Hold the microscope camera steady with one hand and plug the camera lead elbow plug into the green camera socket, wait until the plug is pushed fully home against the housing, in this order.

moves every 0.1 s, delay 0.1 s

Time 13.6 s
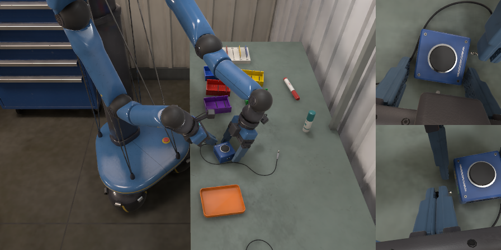C547 R526738450560577523537500407005e439728486 L540741440465593486463500593078e523684519

L500500500500500500460
L500500501
hold
L500500500500500500460
L500500500500500500490
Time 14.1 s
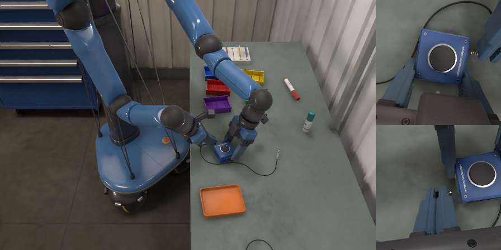C547 R526738450560577523537500407005e439728486 L540740440465593486463500593060e523684519

L500500500500500500490
L500500500500500500490
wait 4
R501500498
R502500496
R502500495
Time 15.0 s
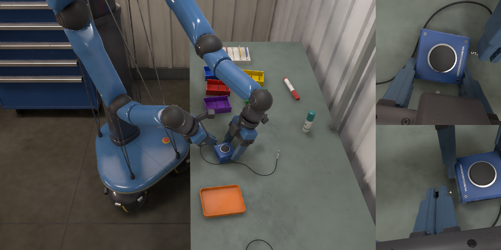C547 R527738450560577523537500407005e439728486 L540740440465593486463500593060e523684519

R502500496
R501499497
R501499497
R501500498
R501500498
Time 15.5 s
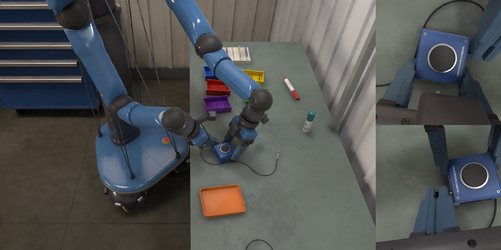C547 R528738448560577523537500407005e440726484 L540740440465593486463500593060e523684519

hold
hold
hold
R500500498
R501500498
R501500497
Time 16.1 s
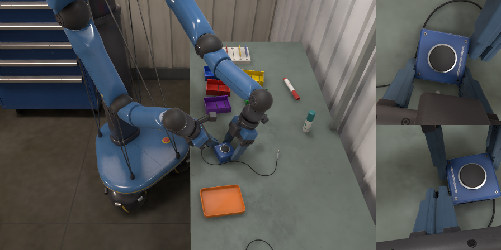C547 R528738447560577524537500407005e440726484 L540740440465593486463500593060e523684519

R501500497500500500515
R501500497500500500508
hold
hold
R501500497 L498500503501502500500
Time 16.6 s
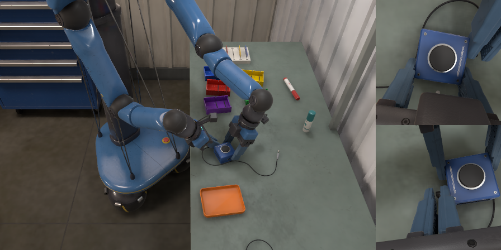C547 R528738447559577525538500407016e441726483 L541740439466593485462501592060e523684519

R499499500
R498498501
R498495501
R499492500
R501490501
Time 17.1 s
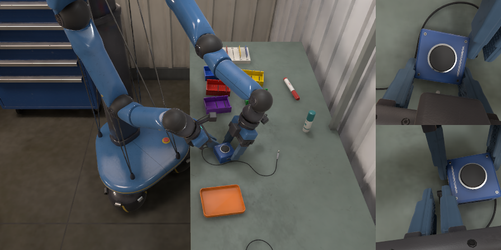C547 R527738448559577524537500407012e440726484 L540740440465592486463500593060e523684519

R503490503
R504493506
R503498509500500500487
R501501511499501500500
R498503511
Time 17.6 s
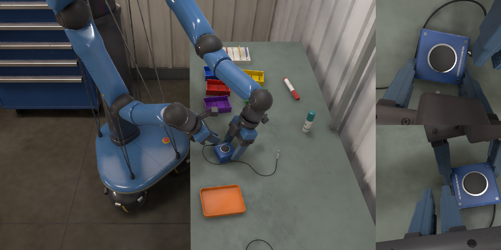C547 R529734450560577524537500407013e442726484 L540740440465593486464500593060e523684519

R497506509
R498509506
R499510502499501499500
R500509499498502499500
R502505496
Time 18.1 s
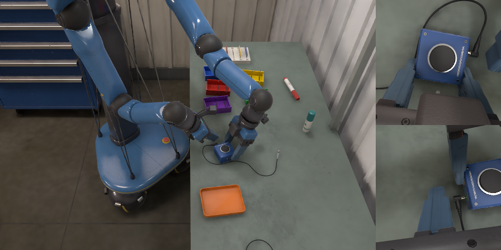C547 R528738454560577522535498407000e439729488 L540740440465593486464500593060e523684519

R502502494
R502501493
R502500494 L499500501
R502499495 L499500502
R502499494 L499500503
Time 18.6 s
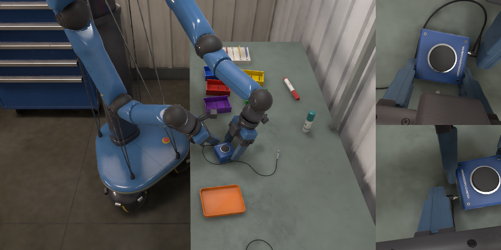C547 R529740451561577520535497406000e439728487 L540740440465593486463501593060e523685519

R503499493 L498500504
R503499493
R503498493
hold
L497500504
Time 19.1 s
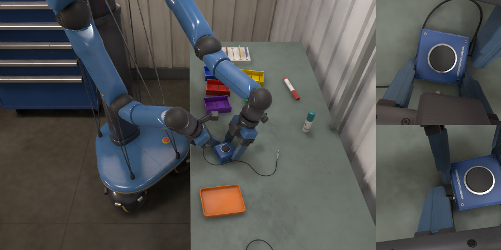C547 R530740449560577521535498406000e440727486 L540740440466593484462502593060e522686520

hold
hold
R500499500 L497500503
R498498503 L498500502
R497498507 L499500501
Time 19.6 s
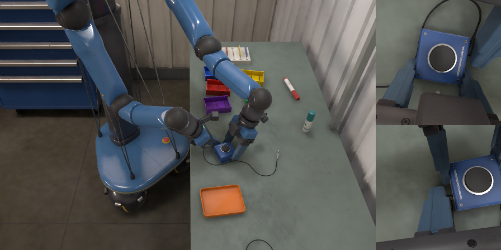C547 R530740449560577521535498406000e440727486 L540740440466593485463501593060e522686520

R497497509 L500500499500500500528
R494496511
R491493510
R489491508
R488488506500500500540 L500499500
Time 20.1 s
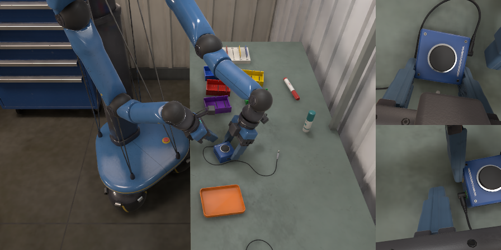C547 R527738454561577520534497406000e438729489 L540740440465593486463500593060e523684519

R488485503 L502495501
R489483502 L504489502
R490484501 L506482503
R491487500 L508477503
R494491499 L509474504
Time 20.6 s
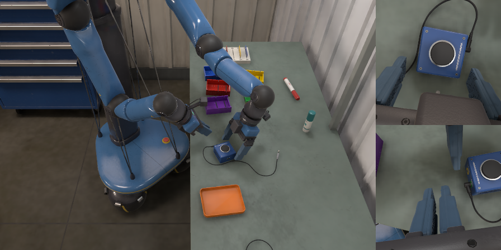C547 R521730456561577520534497406018e436730489 L542736441465593486463501593088e524684519

R497494499 L509475504
L507481503
L505487502
L502494502
L501498501
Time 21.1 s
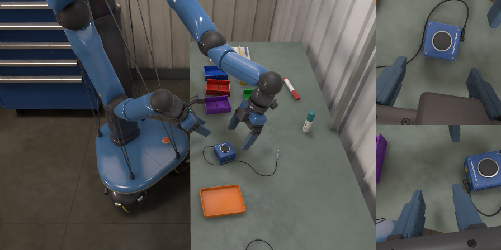C547 R519727455561577520534497406040e436729488 L546724443465593486463501593088e526681519

L500500500
hold
hold
hold
hold
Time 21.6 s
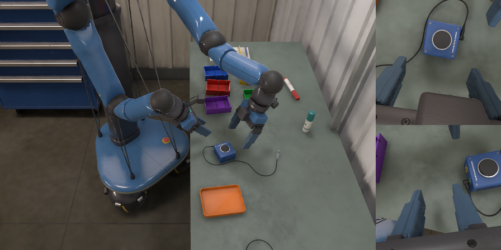C547 R519727455561577520534497406040e436729488 L546724443465593486463500593088e526680519

hold
hold
hold
hold
hold
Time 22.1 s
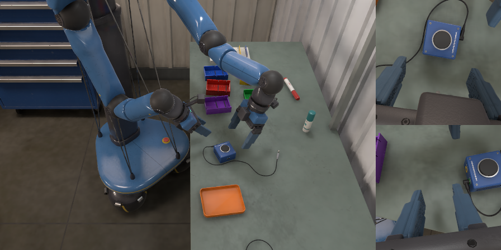C547 R519727455561577520534497406040e436729488 L546724443465593486463500593088e526680519

done
